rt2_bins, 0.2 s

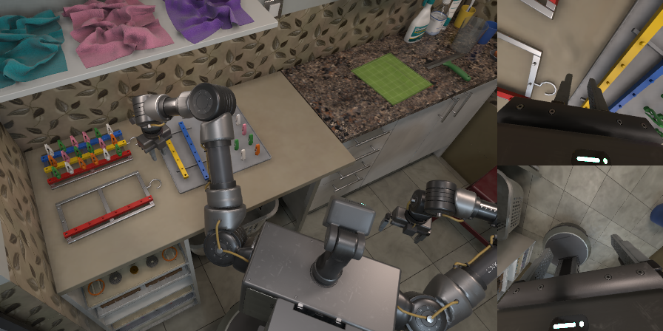R 387 -244 882, 0 0 -100, 0 -100 0, 110. L 355 641 917, -1 0 -100, 90 -44 -1, 30. Base. Camera -297 114 1977, 56 16 -81, 34 -94 6

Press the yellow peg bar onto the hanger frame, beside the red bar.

0 128 128 128 128 128 128 0 150 123 128 130 127 100 186 128 128 128
